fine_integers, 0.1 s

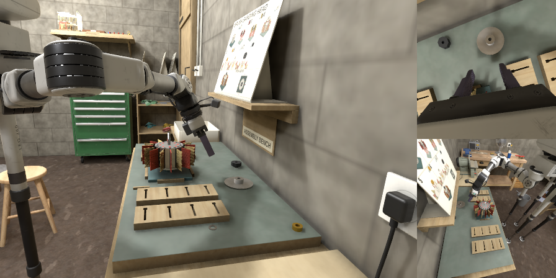R 772 30 144, 45 -2 -89, -4 -100 0, 56. Base. Camera 632 -762 377, 17 96 -24, 99 -16 3
77220,2956,14352,30472,-587,7191,5590,0,0,0

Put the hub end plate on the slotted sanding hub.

81891,1173,10642,30498,-198,7475,5590,-10,2,0
